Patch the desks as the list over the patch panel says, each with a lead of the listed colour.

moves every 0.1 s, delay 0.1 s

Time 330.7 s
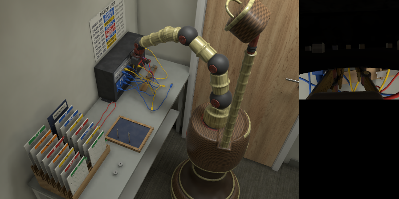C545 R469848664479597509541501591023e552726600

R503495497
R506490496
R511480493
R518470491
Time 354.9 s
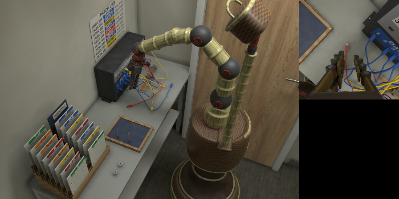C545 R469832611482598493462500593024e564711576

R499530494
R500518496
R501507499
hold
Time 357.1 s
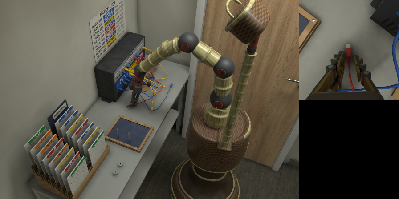C545 R470867609481598495476500597024e550724581

R501504500
hold
hold
R501501499500500500476
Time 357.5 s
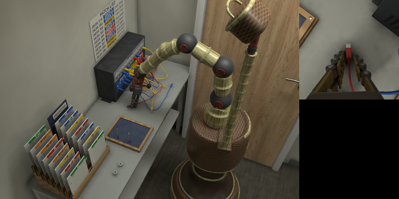C545 R470870609481598495476500597024e549726581

hold
hold
hold
R501500501
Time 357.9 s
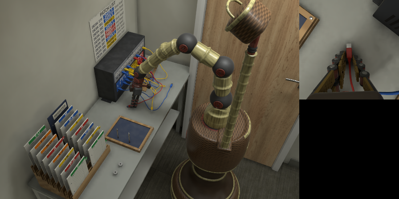C545 R470870608481598495476500597015e549726581

hold
hold
hold
hold
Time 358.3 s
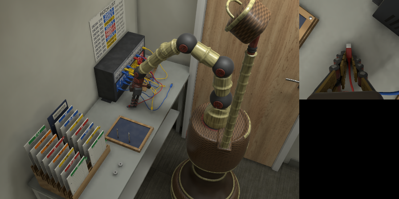C545 R470870608481598495476500597013e549726581

hold
hold
hold
R501493500
R501484500
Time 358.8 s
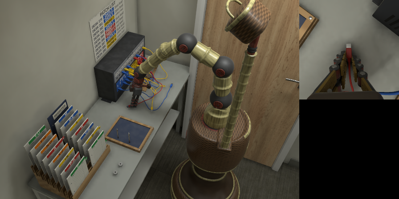C545 R470870608481598495476500597012e549726581

R501470500500502501500
R502458501500506501500
R502449501500510500500
R502445501499512500500
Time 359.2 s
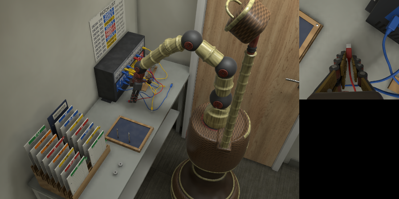C545 R470859609479598496480499598012e555720579

R502444501499515500500
R502445502499517501500
R501444504500516501500
R503446507500514500500
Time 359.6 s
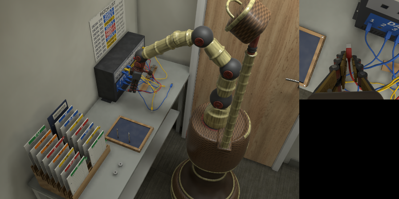C545 R471833610477597501505500600012e566710573

R505452515500512501500
R507461524500510502500
R510473534500508502500
R513485544500507502500
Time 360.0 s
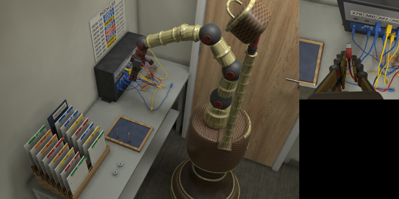C545 R472815615476597505520500598012e575704570

R515493549501508502500
R515498552502509503500
R515499552502509503500
R515501550502508503500
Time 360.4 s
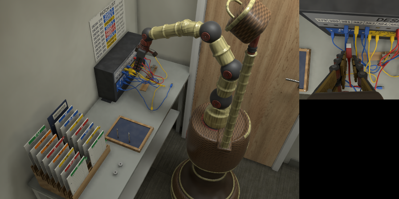C545 R478812639473596508533501594012e576705575

R508507545502507502500
R500514537502506502500
R491522527
R485525518502502501500
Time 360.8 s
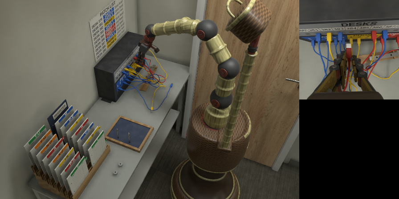C545 R480816658471595512542501591012e573707583

R486521509
R490513503
R495505500
hold
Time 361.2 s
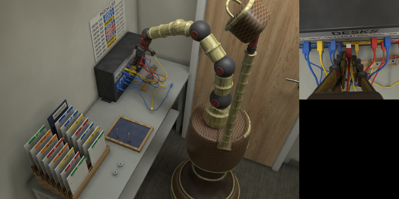C545 R475825662471595514543500590012e566712589

hold
hold
hold
R500498498
R500498497
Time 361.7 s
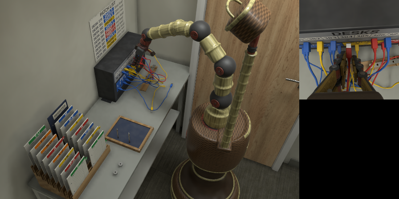C545 R474825662470594514543500590012e566712590

hold
hold
hold
R499499500499499499500
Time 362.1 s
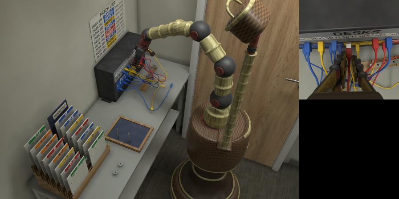C545 R474825662470594514543500590012e566712589

R497499500
R495499501
R496498500
R497498500
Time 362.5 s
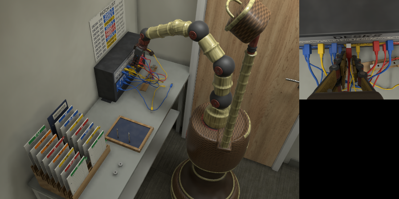C545 R472825663471595513542501591012e564713591

R496498501
R495498502
R494498503
R492498503
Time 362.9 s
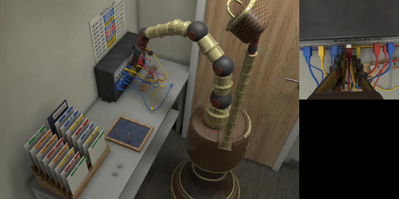C545 R471825663472595512542501591012e562714592

R491497504
R490497505
R488497506
Re497510502
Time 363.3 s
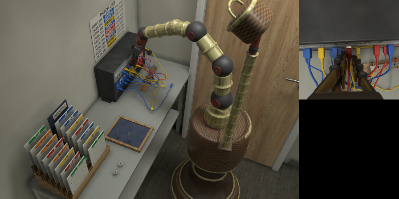C545 R470825663473596512542501591013e560715593

hold
R495498502
R498498501
R499498500
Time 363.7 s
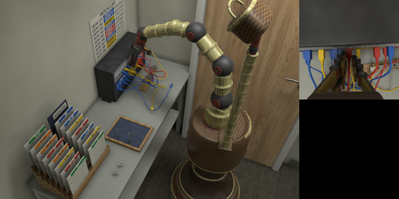C545 R469825664473596512542501591012e560716593

R499498500
R499498500
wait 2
R499498500501500501511
hold
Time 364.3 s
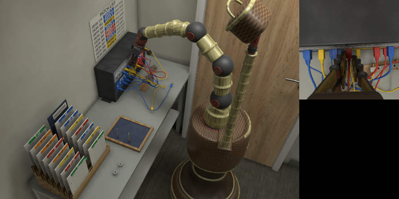C545 R469825664472595512542501591012e561716592

hold
hold
hold
hold
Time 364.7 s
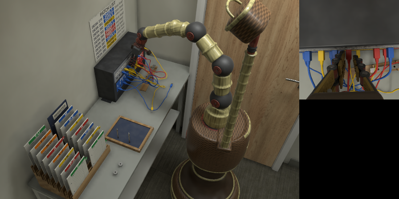C545 R469825664472595513542500591023e561716592

R503494498
R505489497
R510481493500498500500
R516473487500495500500
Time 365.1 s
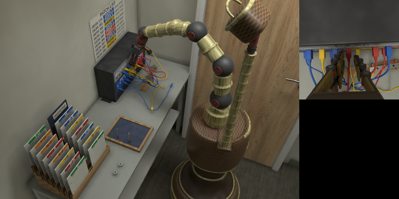C545 R470823664471595513542500591024e562715591

R522472479500487499500
R526477470499477498500
R526486462499468497500
R525494457500460497500
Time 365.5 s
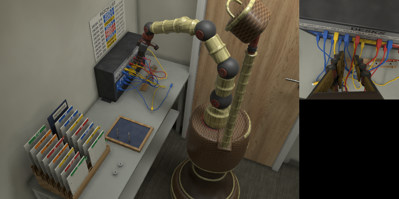C545 R480812653470595505517500599024e572709584

R524498454500455496500
R524499452500454496500
R523499451501454497500
R524499451501454497500
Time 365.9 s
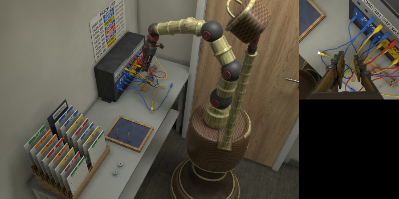C545 R490812634477597488453499588024e579705578

R523501453501455497500
R521506456501458497500
R518515462501465498500
R514527471501473499500
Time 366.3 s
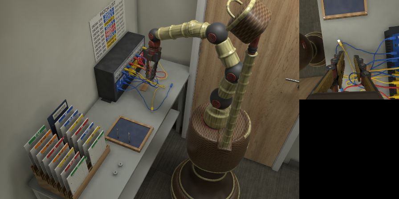C545 R499814614490598481410499543024e583704571

R510539481501482499500
R506547489500489500500
R504549493499492500500
R504546494500494500500
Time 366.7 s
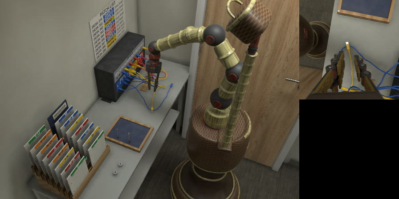C545 R503832607496598480402500519024e580706571

R504537494501496500500
R504523495501497501500
R503511498500498501500
R502503500
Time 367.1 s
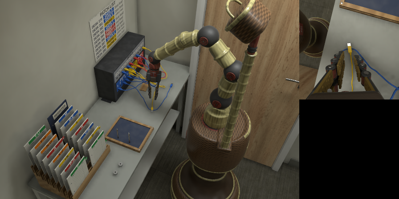C545 R504846604497598480401500512024e574711575

R500500500
hold
hold
hold
hold
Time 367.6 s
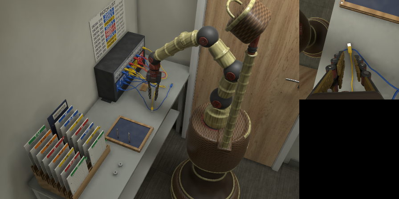C545 R504847605497598480401500512024e573711575

R502498501
hold
hold
hold
R500505500500498500500
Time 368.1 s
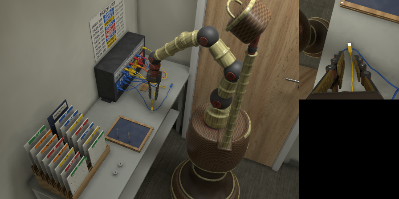C545 R504847605497598480401500512024e574711575

R499513501500497500500
R498523501500495500500
R498530500499494500500
R499532498499495500500
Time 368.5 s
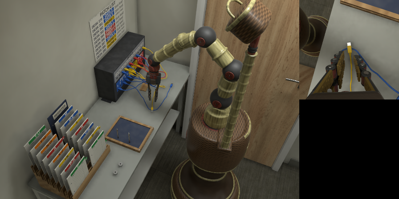C545 R503853605498598479400500507024e570714578

R500528496
R501521496501499501500
R501515496
R501509497
